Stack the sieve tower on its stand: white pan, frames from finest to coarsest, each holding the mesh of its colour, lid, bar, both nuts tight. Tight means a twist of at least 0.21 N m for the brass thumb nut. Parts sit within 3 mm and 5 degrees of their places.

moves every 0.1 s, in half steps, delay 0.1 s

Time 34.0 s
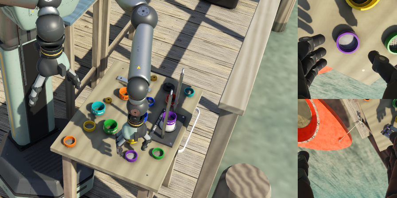C544 R453727483500600500573500569126t500425645i523574647m500574647r477574647e379646492 L518820508500600500599500514070t500545645i523456647m500457647r477457647e519716575

L501538506t500492500i500508500m500508500r500508500
L501538506t500489500i500510500m500511500r500510500
L499530504t500497500i500502500m500502500r500502500
L499520504t500495499i500503499m500502499r500503499
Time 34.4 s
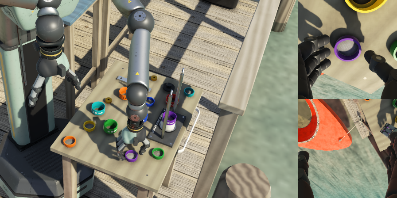C544 R453727482500600500573500569126t500425645i523574647m500574647r477574647e379646492 L518827508500600500599500514053t500536645i523465647m500465647r477465647e516720574

L499514504t500499500i500502500m500502500r500502500
Lt500495500i500505500m500505500r500505500
L499500504i500505500m500505500r500505500
Lt500496500i500502500m500502500r500502500
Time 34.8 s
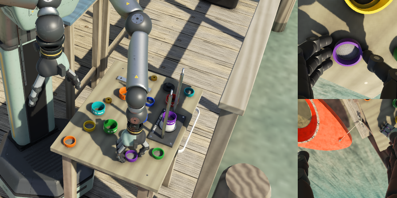C544 R453727483500600500573500569126t500425645i523574647m500574647r477574647e379646492 L518830508500600500599500514047t500533645i523468647m500468647r477468647e514722574

Lt500492498i500504499m500504499r500504499
Lt500490498i500504499m500506499r500504499
L499494504t500492498r500503499
L498478510t500494499r500502500e510482500
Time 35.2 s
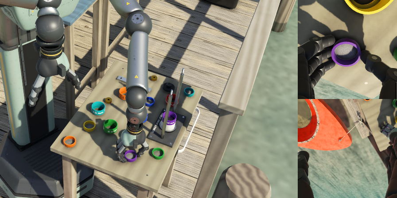C544 R453727483500600500573500569126t500425645i523574647m500574647r477574647e379646492 L518830508500600500599500514044t500530644i523472646m500468647r477472646e514722574

L494458517t500497499m500506499
L489444538t500498500i500500501r500500501
L485438562500498500500t500499500i500499500m500505499r500499500
L491444580t500499500i500498500r500498500
